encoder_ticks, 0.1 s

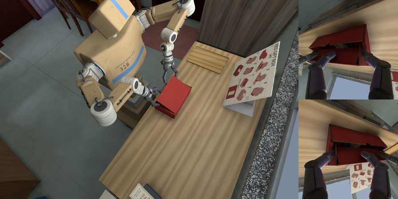R joints 109 28 -105 134 -57 -24 85, 370 -83 104, 39 40 -83, -35 90 26, 68, tips 0 -44 146, 0 41 146. L joints 116 25 -114 133 -48 -23 84, 373 79 103, 39 -40 -83, 37 89 -26, 66, tips 0 41 146, 0 -41 147. Torso joints 413. Base. Camera 628 -449 962, -32 33 -89, 84 54 -10
3292,2366,856,3578,1397,1776,3018,68,0,-44,146,0,41,146,3369,2336,751,3565,1506,1789,3001,66,0,41,146,0,-41,147,413,0,0,2048

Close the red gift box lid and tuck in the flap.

3154,2583,892,3599,1605,1784,2721,53,0,-31,145,0,42,146,3247,2551,767,3584,1697,1797,2718,51,0,31,145,0,-40,147,413,0,0,2048
